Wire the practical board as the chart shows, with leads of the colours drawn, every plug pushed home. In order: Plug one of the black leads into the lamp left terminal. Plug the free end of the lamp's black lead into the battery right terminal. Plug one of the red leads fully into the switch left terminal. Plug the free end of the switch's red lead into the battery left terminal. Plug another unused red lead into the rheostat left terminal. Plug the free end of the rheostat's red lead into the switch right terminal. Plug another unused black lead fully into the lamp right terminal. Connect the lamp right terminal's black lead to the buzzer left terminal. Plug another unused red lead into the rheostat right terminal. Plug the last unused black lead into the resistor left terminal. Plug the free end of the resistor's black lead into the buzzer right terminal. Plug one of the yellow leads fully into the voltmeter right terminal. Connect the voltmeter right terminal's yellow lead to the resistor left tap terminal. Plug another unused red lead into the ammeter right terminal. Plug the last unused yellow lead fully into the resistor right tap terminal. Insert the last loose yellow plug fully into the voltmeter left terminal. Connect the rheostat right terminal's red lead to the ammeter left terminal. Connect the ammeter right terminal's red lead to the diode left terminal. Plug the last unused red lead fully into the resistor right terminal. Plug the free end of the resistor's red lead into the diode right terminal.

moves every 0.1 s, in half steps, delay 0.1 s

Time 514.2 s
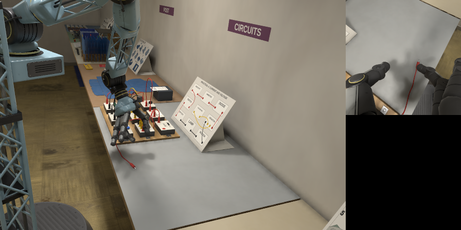C523 R470639528552575460439500421070t500452674i530625657m500546677r470625657e462491499

R446542465457508483500
R450544472464508491500e545628574
R460540480473508496500
R476532488483506499500
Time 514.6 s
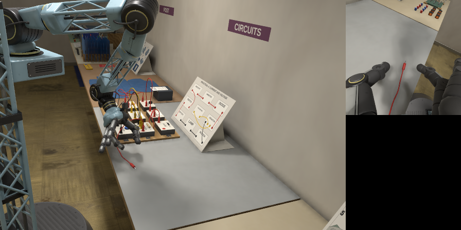C523 R460647521555559441435486425070t500452674i530625657m500546677r470625657e471515513

R490522497
hold
hold
hold
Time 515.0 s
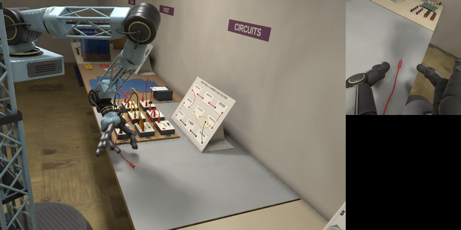C523 R459650521555557439434484426070t500452674i530625657m500546677r470625657e472519515

R503502500t500501498m500498498
R504506498t500505493m500495493
R505512494t500508488m500492488
R508518491t500510486m500491486
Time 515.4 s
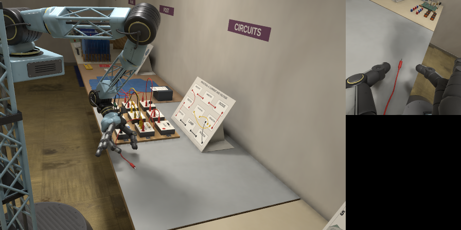C523 R460651520554557439434484427059t500457668i530625657m500540670r470625657e472520515

R510520490t500510489m500491490
R510520490500498500500t500507494m500490495
R510520490m500490499
R512522489t500503500m500495500
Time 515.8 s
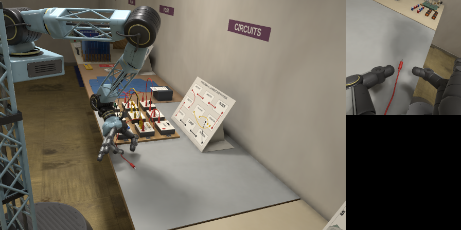C523 R462656518555557439435484426037t500468657i530625657m500528660r470625657e473523514

R512522489t500503501m500495500
R510520490500498500500t500505502m500496500
R510520490t500506501
R512520489
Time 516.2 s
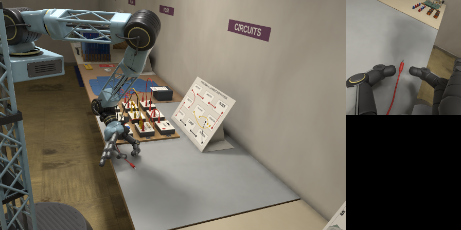C523 R465660516556557439435484426027t500472658i530625657m500522660r470625657e473526514

R509522489t500499500
R508522491t500501499i500498502m500495498r500499501e499518489
R507522495t500499500i500500499m500500499r500500499
R504522495t500501499i500500499m500499499
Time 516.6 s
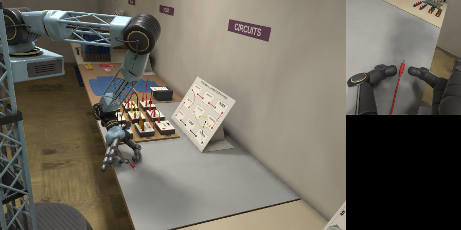C523 R466665514556557439435484426023t500474658i530623658m500519659r470624658e473529512

R501520498500498500500t500502500i500501499m500502501
R500514500r500503497
R498512499t500502501r500503497
Rm500501500r500503497
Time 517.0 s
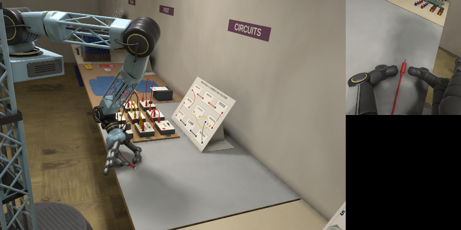C523 R467667514557557440435486425022t500476657i530625657m500521660r470620661e473531512

Rm500501500
Rr500503497
Rt500502501m500498500r500506494
Rt500505501m500495500
hold
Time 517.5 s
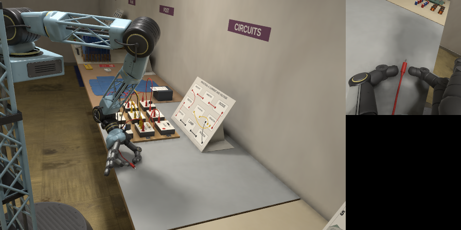C523 R467667514557557441435487425020t500477657i530625657m500520660r470618662e473531512

Rm500495500
Rt500504500m500495500
Rt500504500m500495500
Rt500504500m500495500
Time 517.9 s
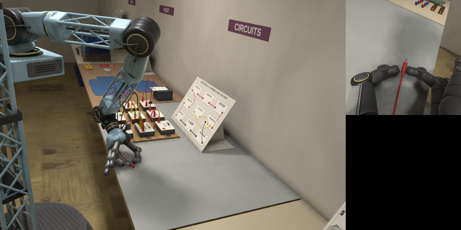C523 R467667515557557441436486425012t500479658i530625657m500514660r470619662e473531512

Rt500505500m500495500
Rm500495500
Rt500505500m500495500
Rt500502499m500496498
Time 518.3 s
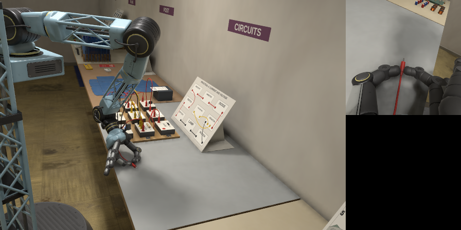C523 R467667514557557441436486425005t500482658i530625657m500510661r470619662e473531512

Rt500508495i500494505m500487491r500503498
Rt500514491i500493506m500479484r500499501
Rt500516491i500493506m500476482r500495504
Rt500517491i500492506m500475482r500491507
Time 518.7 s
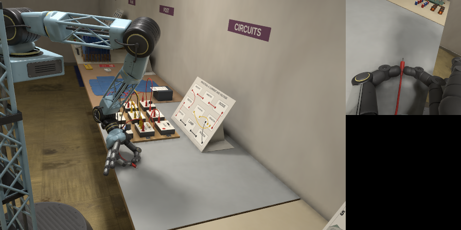C523 R467667514557557441436486425005t500482657i530619662m500510660r470618663e473531512

Ri500492506m500474482r500492506
Ri500492506r500494504
Ri500492505r500496503
Ri500492505m500474481r500496503
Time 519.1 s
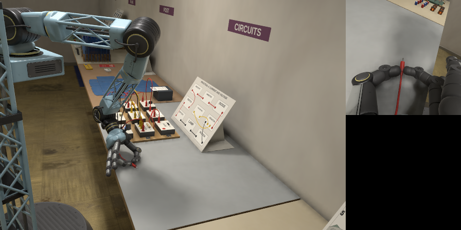C523 R467667514557557440436485425004t500482658i530609669m500509661r470610669e473531512

R498508496i500493504r500496503
R498500496i500493504r500499501
R498490496499498502500
R505470497506492502500i500495502
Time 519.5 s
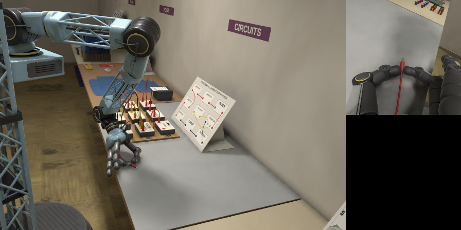C523 R467666514557557441436485425004t500483658i530601674m500510661r470607671e473530512

R513452500513486503500t500513492i500496502m500478484r500499500e488424464
R522442502521478507500t500510494i500495502m500483488e474400431
R528440507525474510500t500508495i500495502m500485490r500497501e460384420
R531442515527470514500t500510494i500497501m500483488r500495503e451372434
